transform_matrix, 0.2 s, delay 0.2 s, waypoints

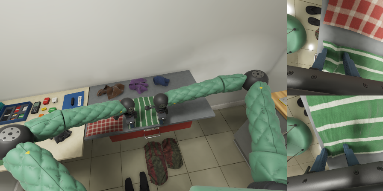R 639 -50 774, 0 -1 -100, 99 -15 0, 42. L 674 143 774, 0 0 -100, 99 -14 0, 42. Base. Camera 145 148 1645, 64 -13 -75, -28 -96 -7
right matrix: 0.145 0.989 0.000 0.639 0.989 -0.145 -0.006 -0.050 -0.006 0.001 -1.000 0.774; gripper: 0.042
left matrix: 0.140 0.990 0.002 0.674 0.990 -0.140 -0.001 0.143 0.000 0.002 -1.000 0.774; gripper: 0.042
base: 0.000 0.000 0.000

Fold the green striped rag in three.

right matrix: 0.144 0.990 0.001 0.639 0.990 -0.144 -0.008 -0.050 -0.008 0.002 -1.000 0.771; gripper: 0.036
left matrix: 0.148 0.989 -0.002 0.673 0.989 -0.148 -0.003 0.143 -0.004 -0.002 -1.000 0.771; gripper: 0.036
